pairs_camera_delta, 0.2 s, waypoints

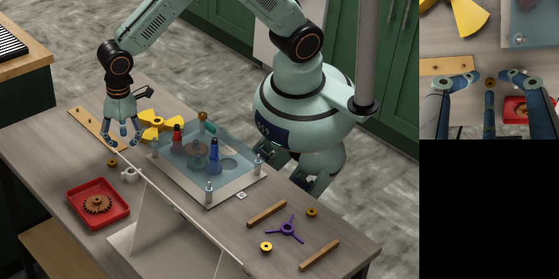R -232 -3 1674, -1 78 63, 11 62 -77, 38, tips 0 -27 146, 23 13 147, -23 14 146. Base. Camera 1115, 2 -78 -63

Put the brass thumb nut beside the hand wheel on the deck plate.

position x=-27 y=+20 z=-2 rotation rx=+0.2 ry=-16.3 rz=-12.8 grip=+1 thumb thumb_x=+0 thumb_y=+0 thumb_z=+0 index index_x=+0 index_y=+0 index_z=+0 middle middle_x=+0 middle_y=+0 middle_z=+0 | base forward=+0 left=+0 turn_left=+0.0
